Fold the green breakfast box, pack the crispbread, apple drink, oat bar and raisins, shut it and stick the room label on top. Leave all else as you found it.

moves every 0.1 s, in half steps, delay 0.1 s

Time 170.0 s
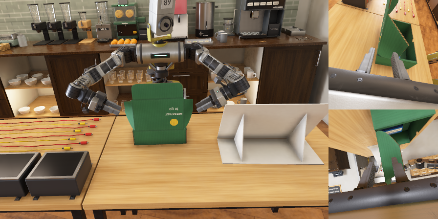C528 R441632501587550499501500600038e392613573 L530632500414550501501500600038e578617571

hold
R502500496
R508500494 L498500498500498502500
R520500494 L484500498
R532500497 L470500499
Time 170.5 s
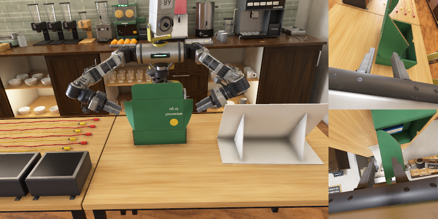C528 R442631500587550499501500600038e393613572 L529632500413550500500500600038e578618571

R544500499 L456500501
R550502501500498500508 L450502501500500500508
R552500505 L446500505
R554500507500500500500 L446500507e492506498
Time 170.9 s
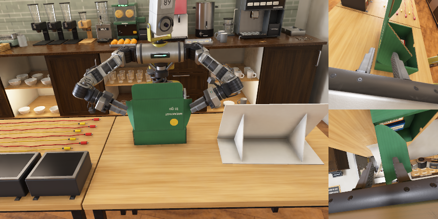C528 R451632500587550500500500600046e395614571 L520632500413550500500500600046e576620570

R552500505 L448500505e492502496
R548500501500500500494 L452500501500500500494
R540500497 L462500497
R530500493500500500480 L472500493500500500480
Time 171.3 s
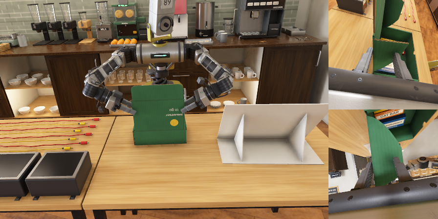C528 R461632501586550500500500600040e398615570 L509632501413550500500500600040e573620569

R518500486 L484500486
R506500482500502500490 L494500482500500500480
R502502488500502500490
R500502498498500500495 L500502498
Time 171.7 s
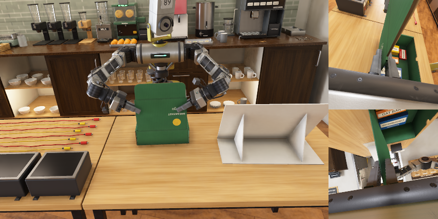C528 R464631498586550500500500600011e401614568 L506631498413550500501500600008e570619567

R500506510490500500495 L500506508490498500500
R500510520480500500495 L502510518480498500500
R499516532464500501500 L501516530464498499500
R499520544450502501500 L501520542452498501500
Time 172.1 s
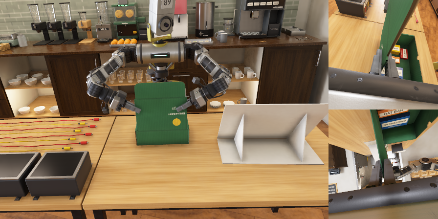C528 R464632500587550496500508600006e397616570 L506632500413550497501508600008e573621569

R499530552440502501500 L501528550442498501500
R499536554434502501490 L501536552436498501500
R499544550434502501500 L501542550434498501500e558550587
R499546544438502501500 L501546544438498501500
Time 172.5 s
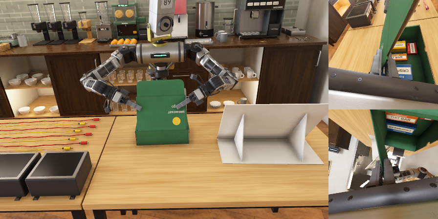C528 R464636512587542473499555584006e379628590 L506636512413542473501555583008e590636589

R499544534444502501500 L501542536446498501500
R499540526454502499500 L501538528456498501500
R498532516466502499500 L502530518470498501500
R498522508478502498500 L502520512480498500500
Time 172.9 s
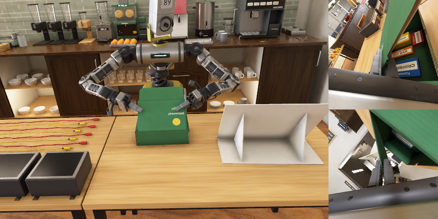C528 R465643519586530460499581559006e375634600 L506643519413529460501582558008e594642600

R498514502490502498500 L502512506
hold
hold
L502502500502500502516
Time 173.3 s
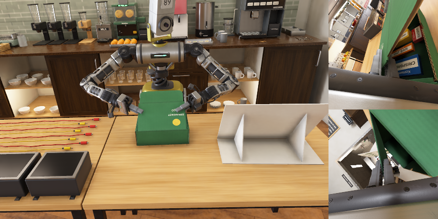C528 R464646521586526457499587550005e375637603 L506646521414525456501587549008e594645604

hold
L500500498
hold
L502498498
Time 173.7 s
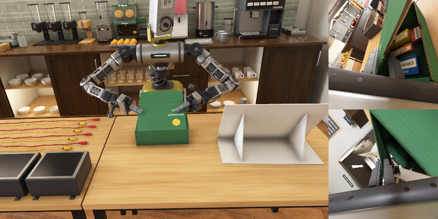C528 R464646521586525456500587550005e375637603 L507646521413525457500587550024e594645604

L518498498
L538498499
L566498497
L582490494
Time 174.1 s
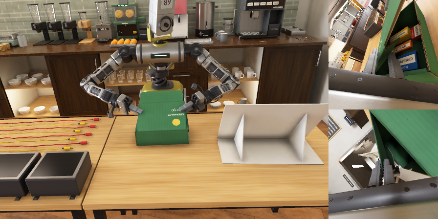C528 R464646521586525456500587550005e375637603 L512646521413525457500587550024e595644605

L570468487502500500500
R498504500 L542446483506498496485
L504432496520494486500
L476434517536488479500
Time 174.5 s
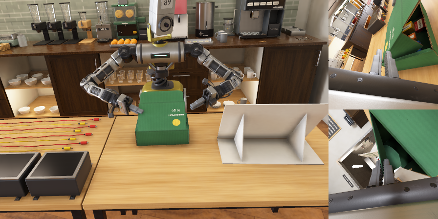C528 R465646521586525456500587550005e375637603 L525637518415529457502585553009e600639607

L461442537547482473500
L457450549551480469491
L445462549547480471500
L427474540541482475500
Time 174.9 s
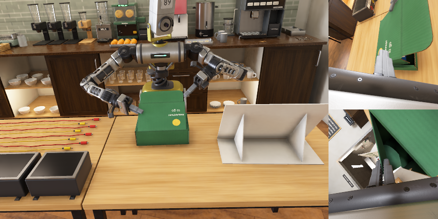C528 R465646521586525456500587550005e375637603 L516625527429559462508561579000e602624596

L409486532532484479500
L399496526524486483500
L396502522518486484500
L396502520518486484500
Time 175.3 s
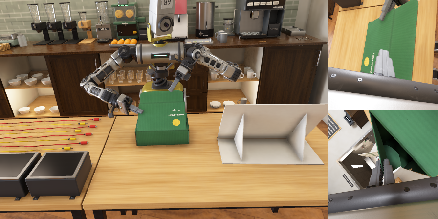C528 R465646521586525456500587550005e375637603 L496623533444577469506541591000e588617577

L396504520518488486500
L398506522516488486500
L417514524514490488500e415474468
L445524527510494494500
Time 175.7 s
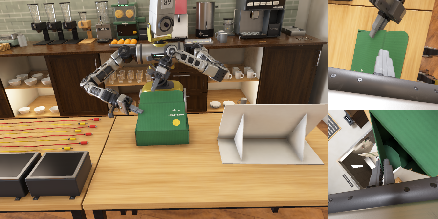C528 R464646521586525456500587549005e375637603 L473625539457587475501528596000e560610562

R498504500502500500500 L473536527504498498500
L489542528
L498546522500500500500
L500548514
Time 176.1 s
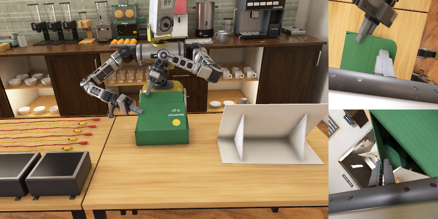C528 R465646521586525456499587549005e375637603 L469632544458587476500526596000e558612562

L500550506
L500548496
L500544490
L500540484
